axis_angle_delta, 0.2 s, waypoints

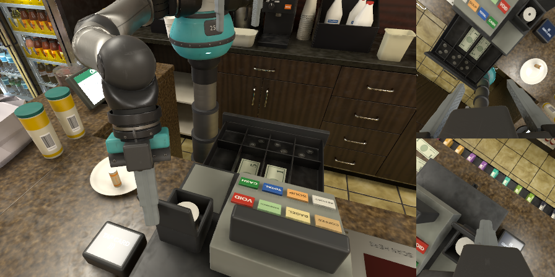R 597 -362 293, 34 -11 -93, -26 -96 1, 0. L 334 -64 482, 0 0 -100, 0 -100 0, 80. Camera 831 -370 628, -70 32 -64, 43 90 -1

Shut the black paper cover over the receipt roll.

right position: -1.4 1.5 -0.1; rotation: -0.95 0.31 0.01 0.5; gripper: 0.0
left position: 0.0 0.0 0.0
